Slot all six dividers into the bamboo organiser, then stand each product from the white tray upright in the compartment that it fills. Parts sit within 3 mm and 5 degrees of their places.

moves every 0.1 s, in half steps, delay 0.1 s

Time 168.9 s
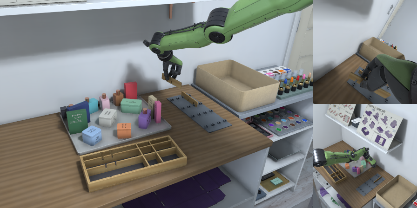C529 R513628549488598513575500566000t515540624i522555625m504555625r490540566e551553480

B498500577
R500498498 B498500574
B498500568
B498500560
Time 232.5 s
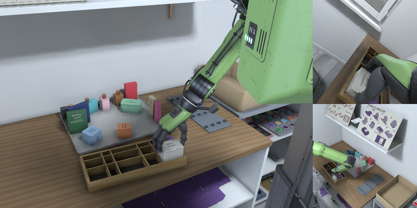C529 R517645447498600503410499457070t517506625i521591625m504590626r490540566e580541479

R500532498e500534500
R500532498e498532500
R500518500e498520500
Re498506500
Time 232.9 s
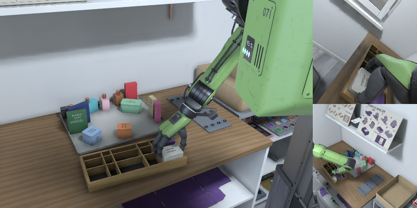C529 R517652447498600503410499457070t516505625i521591625m504590625r490540566e581547479

R500500500
hold
hold
Rt498496500i500503500m500503500
Rt498494500m500507500
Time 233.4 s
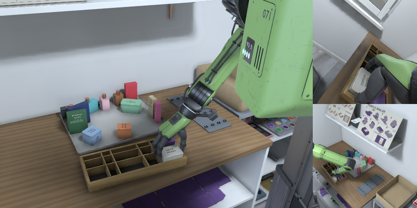C529 R517651447497600503410499457070t516505625i521591625m504590625r490540566e581548479

Rt498493500i500504500
Rt498494500i500503500m500506500
R500500500t499498500m500501500
Rt500501500
hold
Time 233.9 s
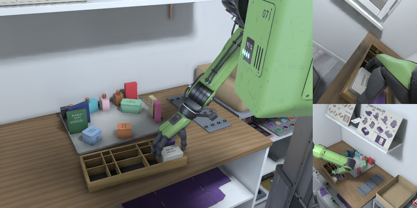C529 R517652447498600503410499457083t514499625i521595625m504597626r490540566e581548479

Rm500499500
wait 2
R500496500
R500484500e498482502
R500468500e498468500
R502462500e500462500
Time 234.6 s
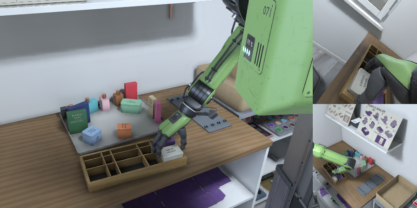C529 R517649447498600503410499457082t514499625i521596625m504596626r490540566e580546479

R502470500e500470500
hold
hold
hold
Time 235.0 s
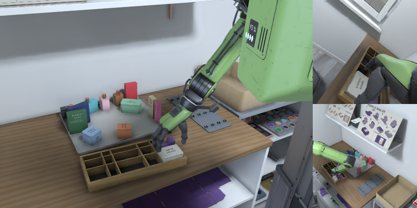C529 R517644447498600503410499457082t514499625i521596625m504596626r490540566e581540479

hold
hold
R494486489495502497500t501503500i503495501m502496500
R484472483489502494500i503495501
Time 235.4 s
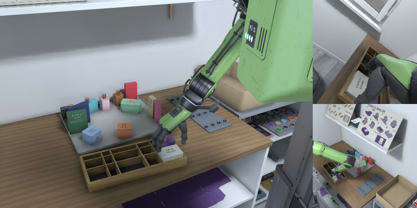C529 R517644447498600502410499457081t514499625i521595625m504596626r490540566e581541479

R466464492490502492500i502495500m502496500
R445464511496502491500t500503500m501495500
R423466533503502493500i500498500
R408470553510506498500t500503500i500498500m500496500
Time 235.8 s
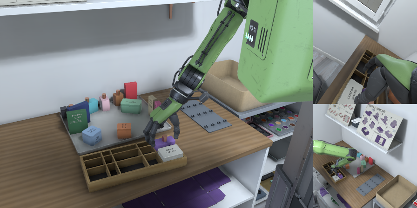C529 R508637447504600497409503459072t515503625i524590625m506590626r490540566e568533485

R406474569515512501500t500500499i500500499m500500499
R409474577515516503500t500503500i500498500m500498500r500500499
R417476586515522505500t500501500i500499500m500499500r501500500
R426478590516526507500t500504500i500497500m500497500r500500499
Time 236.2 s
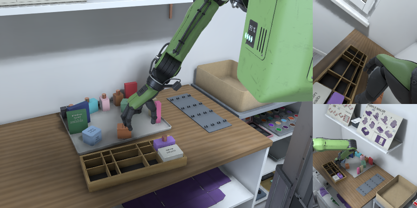C529 R489631462504600506406506467068t515505624i524588625m506588625r490540566e550525489

R436480590514526509500t500501500i500499500m501500500r500500501
R445478584512524510500m500501500
R460482565510520508500t500499500i500501500m500501500
R476486541507514505500
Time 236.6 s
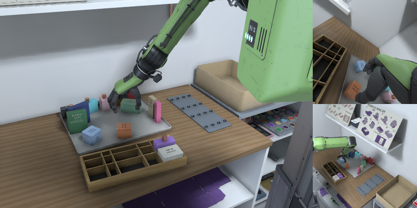C529 R475627480500599515401502486065t515507625i524587625m507587625r490540566e543521489

R488494521503506504500
hold
R500500500
hold
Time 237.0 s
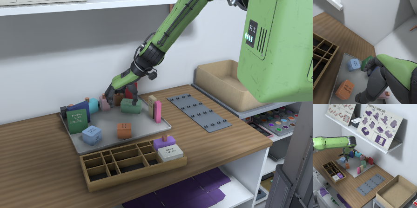C529 R473626484498599517401500490066t515507624i524587625m506587625r490540567e542521489

hold
R500508498e500508500
R500522498e500522500
R500538500e502538500
R500550500e508552500
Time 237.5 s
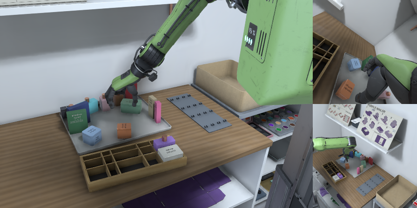C529 R473628484498599517401500490066t515507624i524587625m506587625r490540567e543523489

R500560500e520564498
R498556498e514560499
R496550499e504548499
R494550499e502546500
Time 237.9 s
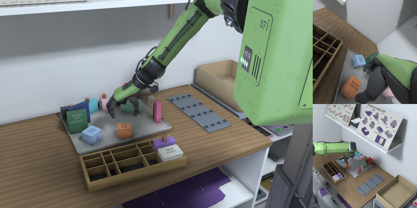C529 R473639484497599517401499490066t515507624i524587625m506587625r490540567e545535489

R496550499e502546500
R496550499e500544500
R496544499e490536500
R496530499e482522502
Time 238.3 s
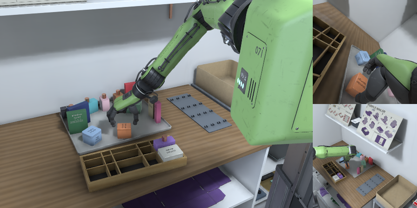C529 R473648484497599517401499490066t515507624i524587625m506587625r490540567e545545489

Re488508500
hold
hold
hold
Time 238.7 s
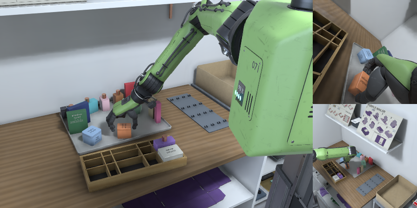C529 R472652484498599517401500490066t515507624i524587625m506587625r490540567e542547489

hold
Rt501509500i497494500m498495500
Rt502510500
Ri498494500m498495500
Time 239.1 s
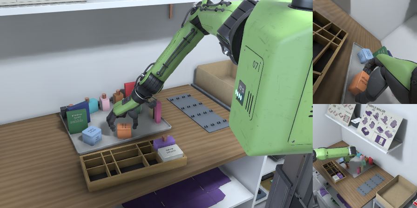C529 R473652484498599517401500490064t515508625i523586625m506587625r490540567e542547489

Ri500495500m499495500
Rt500504500i500495500m500495500
Ri500495500
Ri500494500m500495500
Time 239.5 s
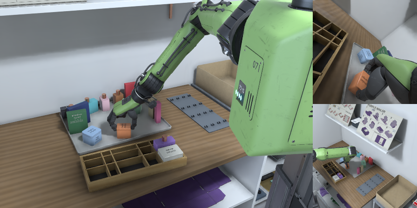C529 R473652484498599517401500490051t517514625i521580625m504580625r490540567e543547489

Rm500495500
Ri499494499m499494499
Ri499494499
hold
hold
